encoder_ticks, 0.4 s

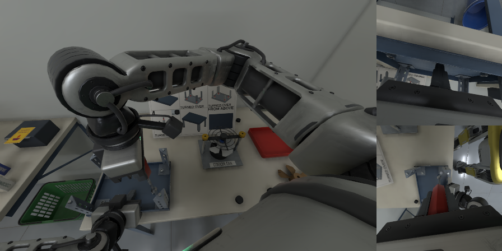R joints 90 13 -79 121 -85 100 -153, 277 4 225, 1 0 -100, -99 16 -1, 29. L joints 63 39 -123 134 -9 -77 100, 318 82 19, 66 -26 -70, 37 93 0, 0. Torso joints 485. Base. Head -26 46. Camera 112 -35 500, 63 -30 -72, -44 -90 0
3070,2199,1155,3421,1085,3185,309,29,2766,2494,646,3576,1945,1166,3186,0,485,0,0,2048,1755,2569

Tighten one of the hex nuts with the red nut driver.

3070,2196,1157,3440,1094,3189,304,19,2762,2493,645,3568,1942,1172,3188,0,485,0,0,2048,1753,2567
